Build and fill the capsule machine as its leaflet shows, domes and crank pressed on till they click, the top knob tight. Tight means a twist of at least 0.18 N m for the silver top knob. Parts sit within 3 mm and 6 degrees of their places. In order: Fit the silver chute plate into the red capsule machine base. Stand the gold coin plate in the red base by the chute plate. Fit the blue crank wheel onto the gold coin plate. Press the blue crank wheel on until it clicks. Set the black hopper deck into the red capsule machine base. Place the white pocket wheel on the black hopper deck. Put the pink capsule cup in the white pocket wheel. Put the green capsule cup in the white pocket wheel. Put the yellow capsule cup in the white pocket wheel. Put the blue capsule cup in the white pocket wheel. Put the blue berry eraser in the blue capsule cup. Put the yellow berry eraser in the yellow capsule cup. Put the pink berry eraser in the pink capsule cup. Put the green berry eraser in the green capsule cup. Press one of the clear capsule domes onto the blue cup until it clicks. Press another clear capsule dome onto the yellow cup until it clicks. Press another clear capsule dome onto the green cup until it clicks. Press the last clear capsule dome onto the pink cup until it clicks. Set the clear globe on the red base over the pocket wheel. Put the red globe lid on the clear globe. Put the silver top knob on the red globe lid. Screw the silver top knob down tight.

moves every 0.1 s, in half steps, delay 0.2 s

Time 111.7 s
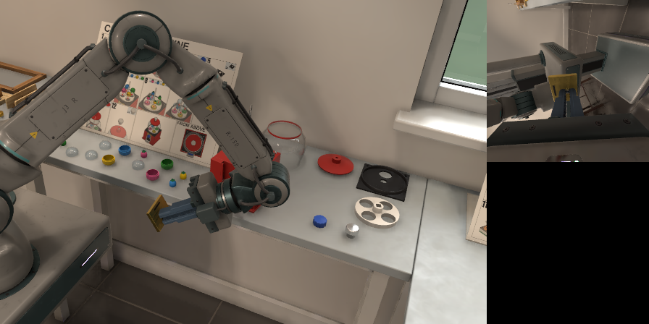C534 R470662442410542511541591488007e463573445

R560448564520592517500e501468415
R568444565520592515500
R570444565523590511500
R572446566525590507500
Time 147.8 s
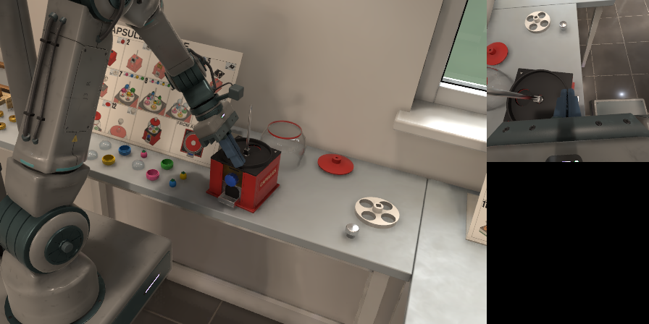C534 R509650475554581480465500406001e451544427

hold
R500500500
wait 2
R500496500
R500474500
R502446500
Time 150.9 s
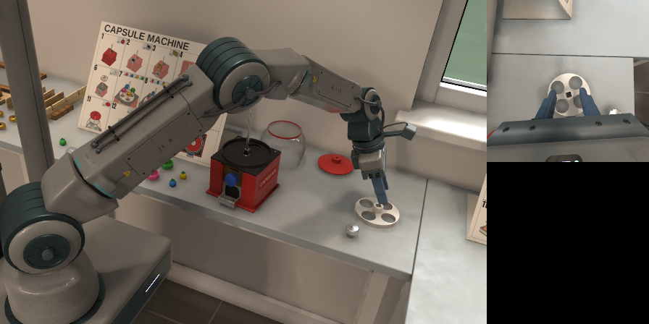C534 R592664472541590488473500404042e500578432

R500540500
R500518500
R500508500
hold
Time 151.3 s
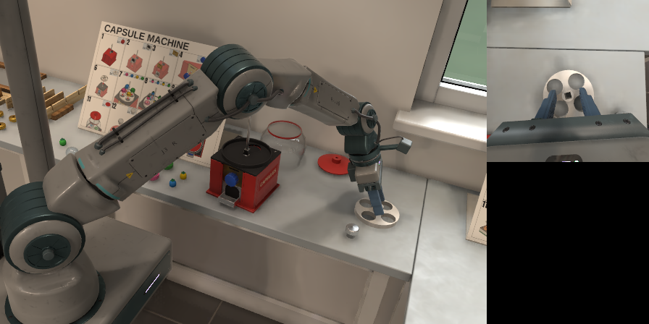C534 R591673472541590488473500404042e502582434

hold
R500500500500500500460
R500498500500500500460
R500500500500500500469
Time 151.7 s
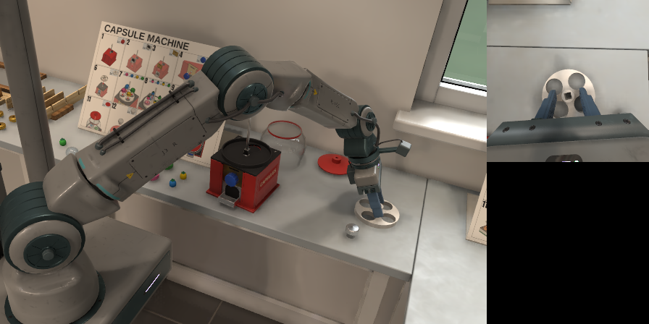C534 R592674472541590489473500404042e502582434

hold
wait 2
R494468501500502500500
R485436504500504500500
R460402515500508500500
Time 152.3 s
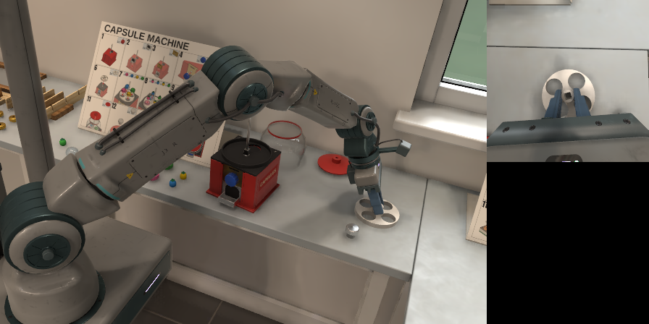C534 R591674472541590488473500404021e502582434

R432394524500514500500
R409392533500518500500
R399398536500520502500
R392406539500522502500
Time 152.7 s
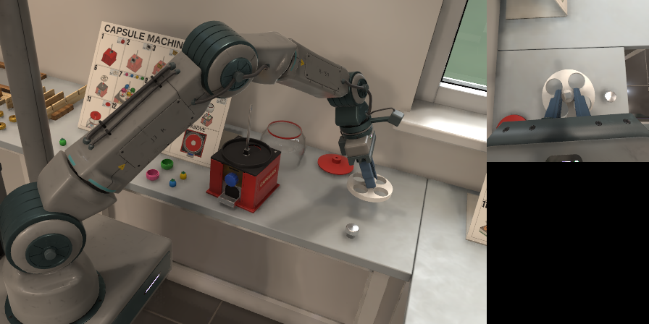C534 R582655475541590486466500406021e495572433

R390410540500524500500
R386412540500524500500
R386414540500524502500
R386414540500524502500
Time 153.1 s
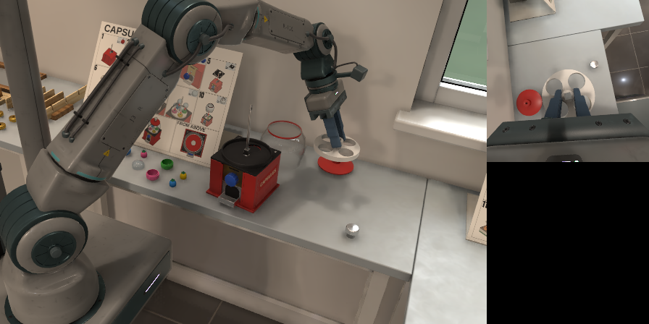C534 R560635484538590480452501412021e480560435

R388416538498524500500e442478515
R403428532498520500500e450484514
R424446527500516500500
R460470515
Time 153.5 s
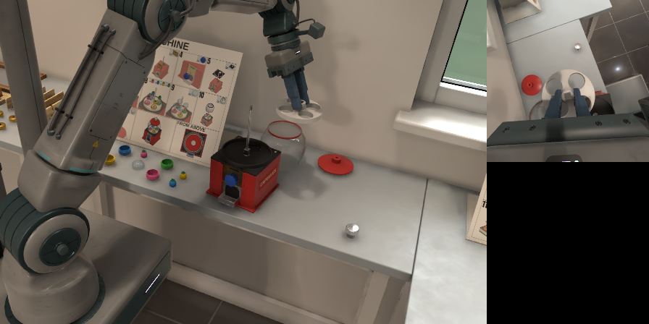C534 R538618492534590474439501421021e468554437

hold
R498500500
hold
R496500498
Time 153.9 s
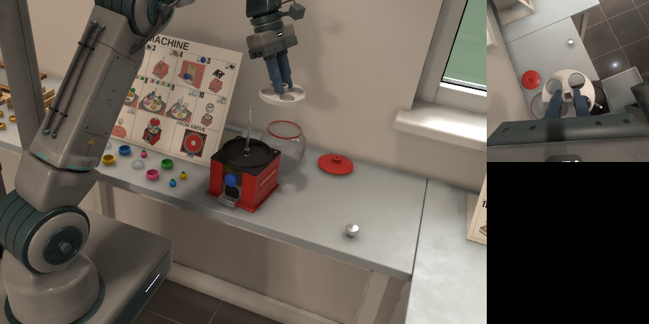C534 R530613495533590472435501424021e463552438

R475498489
R452498478
R435498470
R435500470
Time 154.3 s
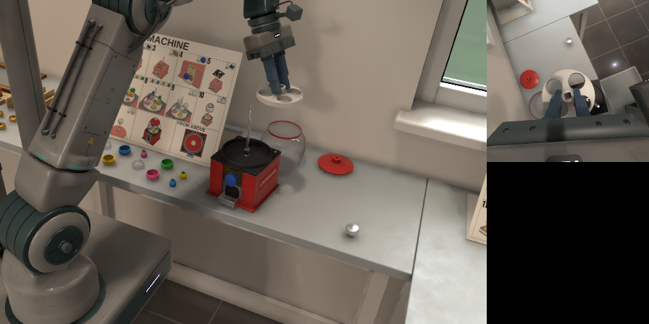C534 R527613494533590472435501424021e462551437

R445504475
R458506481
R479512489
R492520497
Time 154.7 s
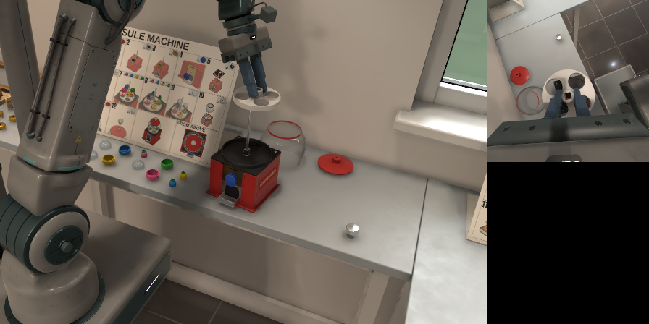C534 R515614488533590473435501424021e454545430

R500544500
R500572500
R500594498
R500602500
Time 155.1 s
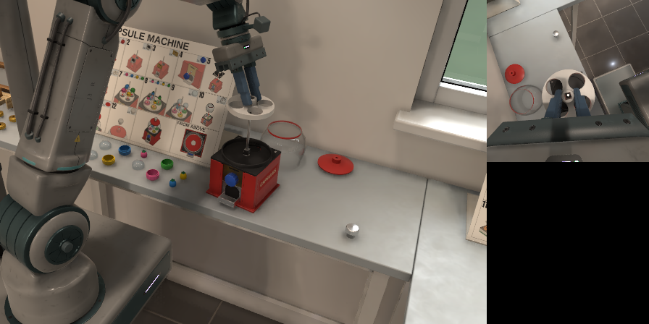C534 R513620488533590472435501424021e453545429

R500592500
R500576500
R500542498
R500514498500502500500
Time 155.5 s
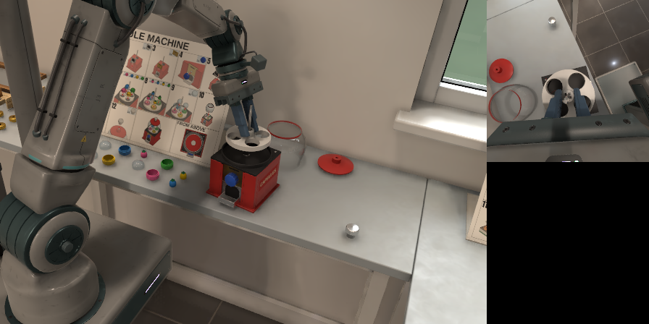C534 R513640488533590472435500424021e456548433

hold
hold
R500500500
R500502500
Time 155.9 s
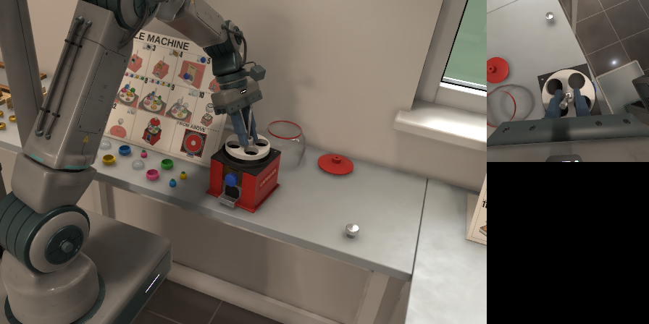C534 R513643487532590472434500425021e458549435

R500504500502500500500
R500508500
R498510500
R498512500
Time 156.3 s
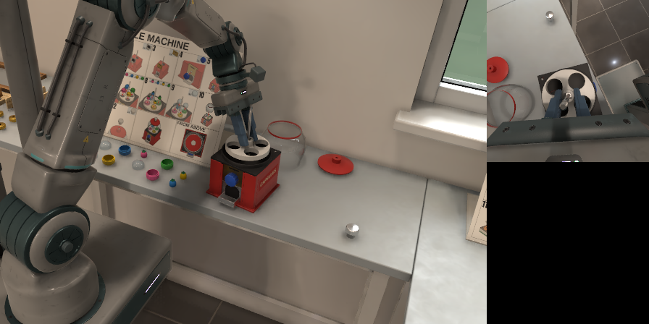C534 R513644487532591473434501425021e458549435

R500512500
R500510500
R500510500
R500508500
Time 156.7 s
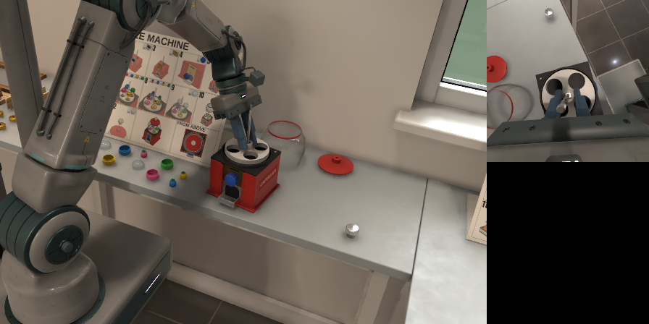C534 R513646488532591473434501425021e458550436

hold
hold
R500500500500500502513
hold
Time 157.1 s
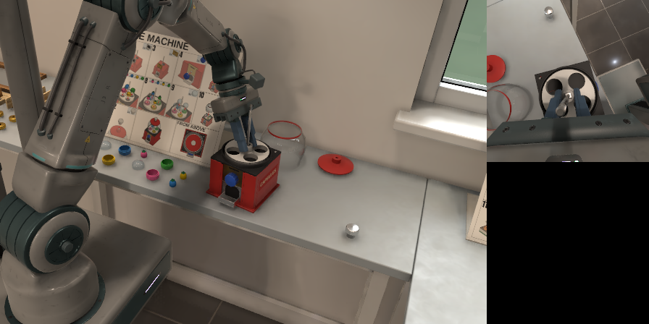C534 R513648488532591473434501425021e459550437

hold
hold
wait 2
R498478500
R493458505502502500500
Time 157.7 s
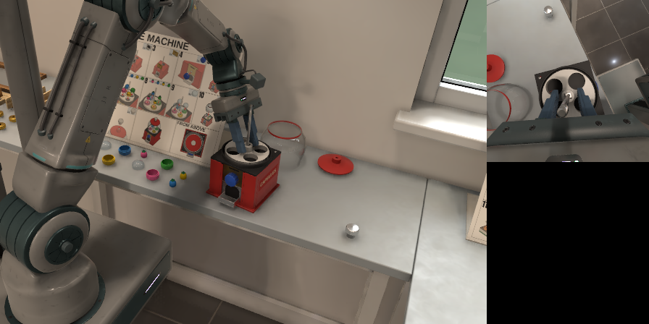C534 R513648488532591473434500425034e459550437

R475450521504506501500
R451458536503514504500
R416480540507526509500e476498513
R391500531513536512514e471496508
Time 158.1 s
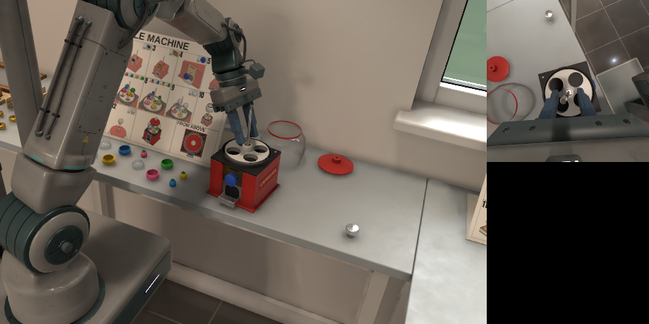C534 R512641489531591473433501426034e457549435

R375520516516544514500
R372532508518550514500
R373544498521552513500
R376554494521552511500
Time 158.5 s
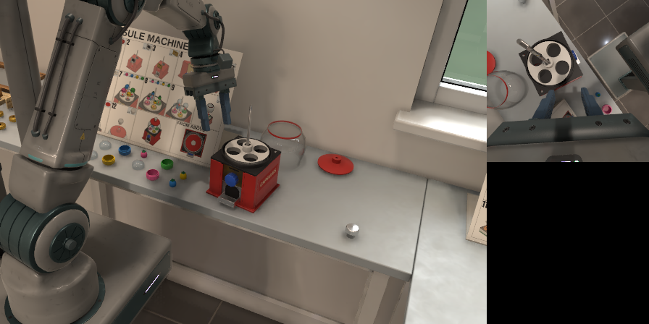C534 R491640496518595475418501443048e452548436

R386568492521548509500
R400578491519542506500
R432578493514528504500
R462568495508516503500
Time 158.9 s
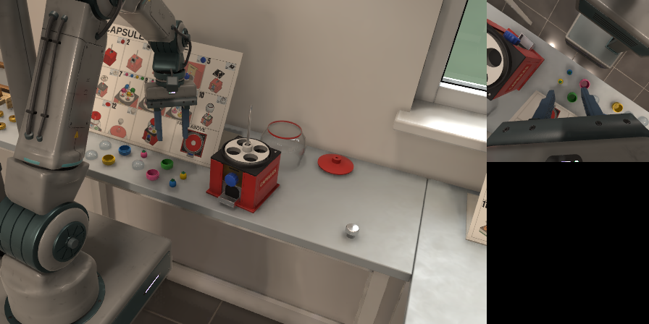C534 R467651496504599485403501476048e446545433

R488542498
R496516499
R500500500
hold
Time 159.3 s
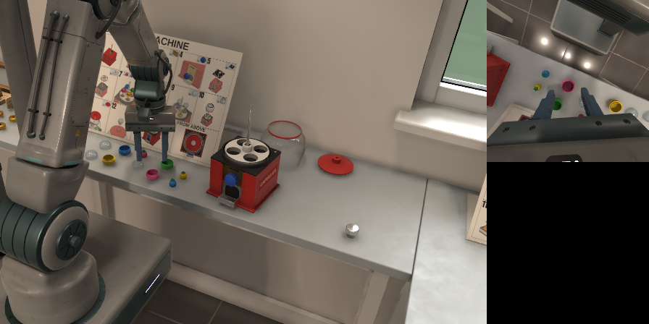C534 R457665495501600492400500490048e446547436

hold
hold
R500526500
R502550500
R502554498
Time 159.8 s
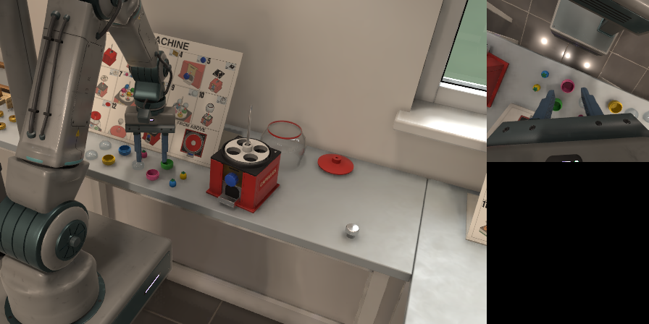C534 R457665495501600492400500490048e446547437

R500538498
R498520498
R500508500
hold
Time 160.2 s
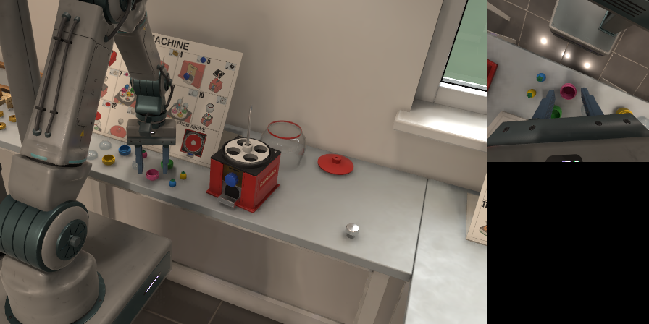C534 R457674495501600492400500490048e448550442

hold
R500500500500500500477
hold
hold
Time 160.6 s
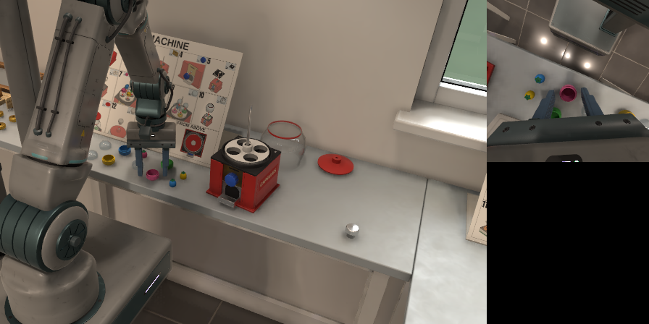C534 R457675495501600492400500490046e448550443

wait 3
R502472498500496500500e488488484
R508442497500490500500
R529416498500472500500
R551410494500450500500
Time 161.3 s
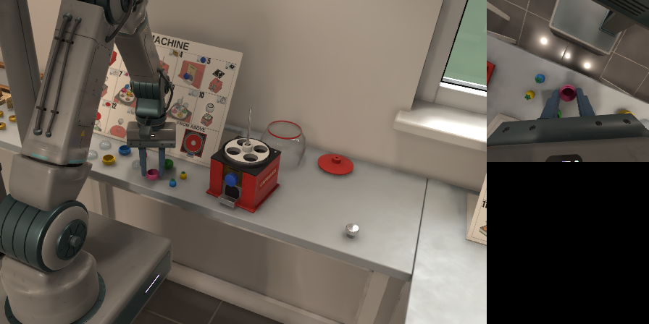C534 R457674495501600491401500489030e448550442

R569414495500432500500
R578424492500424500500
R586436493500420500500
R586440493500418498500
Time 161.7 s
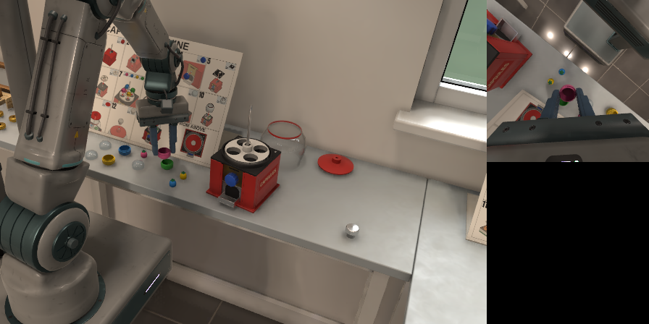C534 R466656494503600493409500459030e447544431

R586444493500416498500
R584446491500414498500
R584452487500414500500
R581458482500414500500
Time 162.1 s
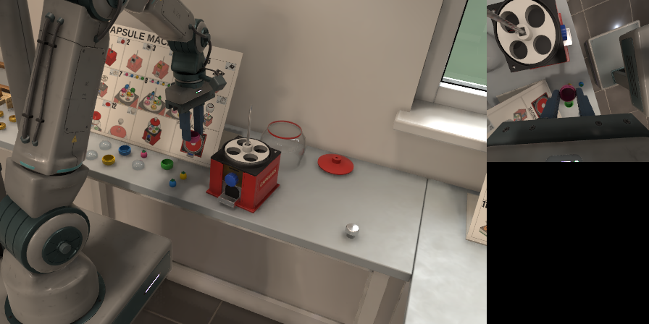C534 R483643492507600496445500416030e450542423

R571474479500422500500
R557494479502434500500e513502490
R538518485502456500500
R521534491500474500500
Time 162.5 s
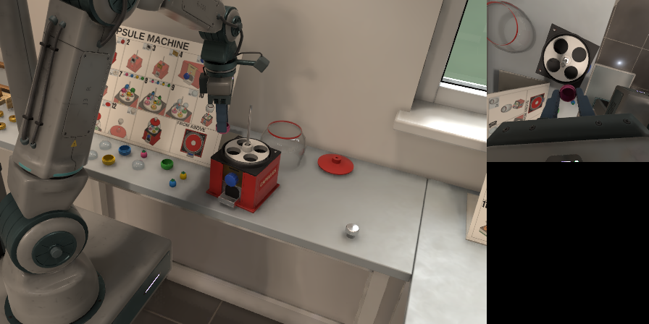C534 R499635489508600500501500400030e454542419

R509528495
hold
R498500500500500498500
hold
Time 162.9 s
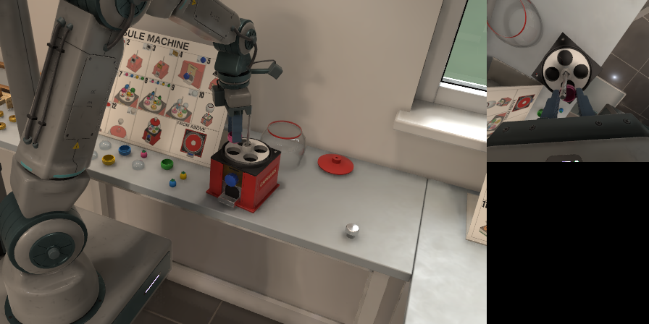C534 R505640486507600502523500403030e457543419

hold
R500522500
R500544502
R500548502
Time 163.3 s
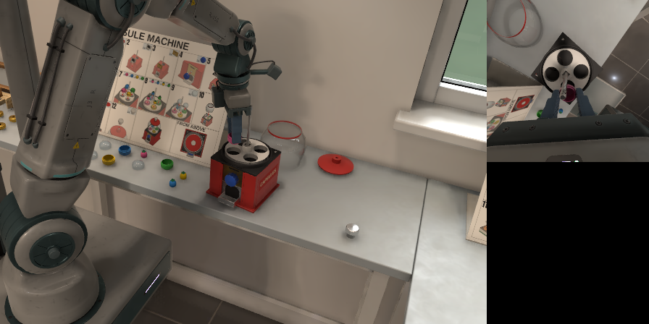C534 R505640486508600502523500403030e457543419

R500534500
R500516498
hold
hold
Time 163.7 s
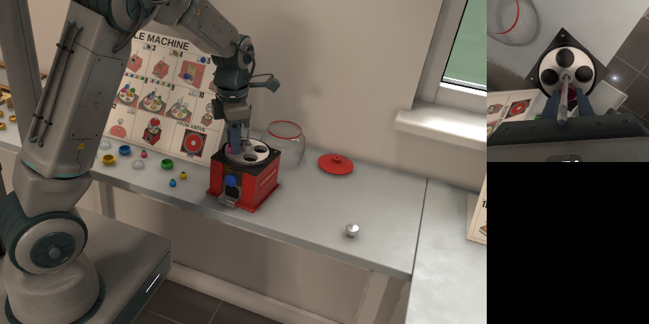C534 R505648486508600502523500403030e460545421

hold
R500500500498500500510
R500500500498500500508
hold
hold
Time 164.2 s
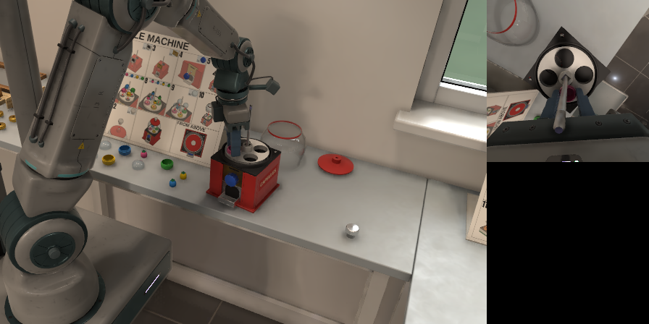C534 R505649486508600502523500403030e460545422

hold
hold
R496476499
R492454503500506500500
R474446511502526500500
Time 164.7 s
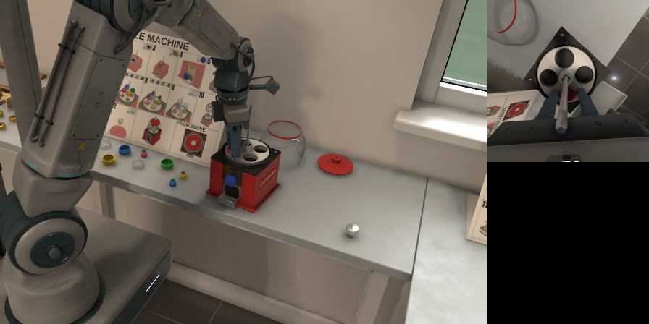C534 R505649486508600501523499403038e460545422

R453460520500546500500
R433482532500568500500
R421504538500582500510
R416522542500590500500
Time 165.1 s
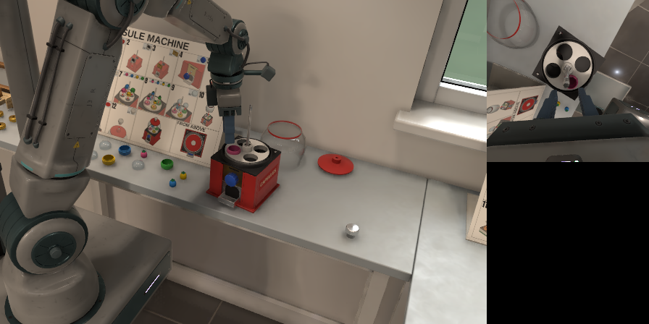C534 R500640488508600500507500400038e455543420

R414532541500592500500
R416540542500594500500
R416548542500592502500
R420560540500588500500e484522560
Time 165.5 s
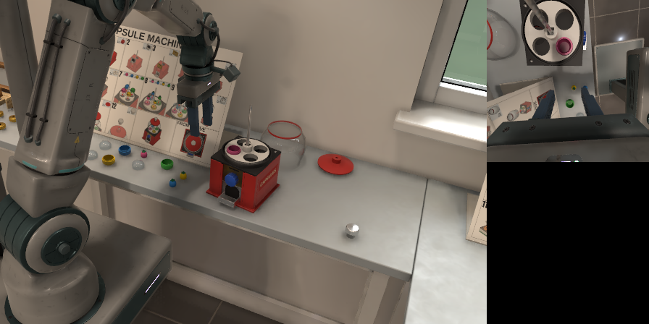C534 R484643497508600496449500414048e452544427

R429572535500578500500e484526564
R449578524500556500500
R474572513500532500500
R491546505500514500500
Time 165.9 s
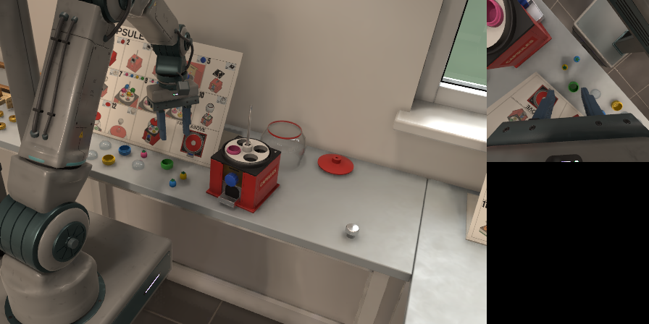C534 R468655506504600492409500459048e449548439

hold
hold
hold
hold
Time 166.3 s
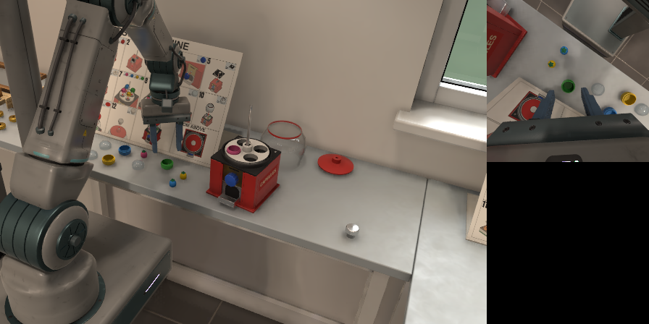C534 R464665508503600491404500473048e449552445

hold
R498526500
R500550500
R500556498
R500538498
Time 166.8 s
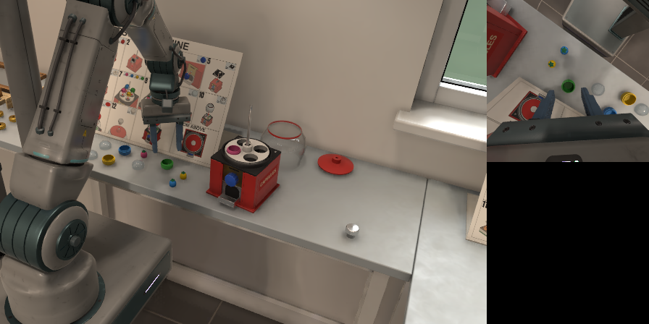C534 R464666508503600492404500473048e450552446

R498520498
hold
hold
hold
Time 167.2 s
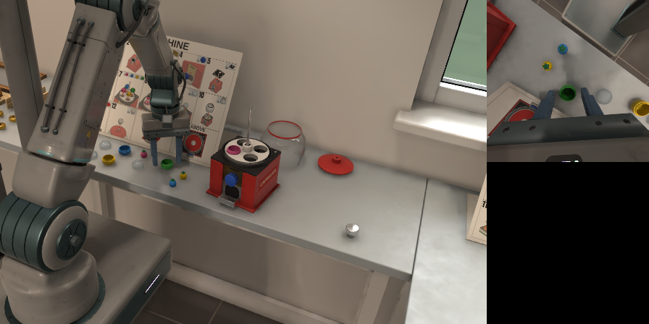C534 R464675507503600491404500473048e451556450

hold
R500500500500500500477
hold
hold
hold
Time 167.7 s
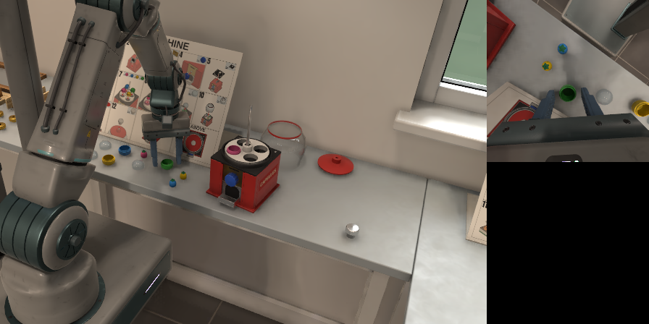C534 R464675507503600492404500473044e451556450

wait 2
R506468501500504500500
R516434500500510500500
R542404503502528500500
R568398505500546500500
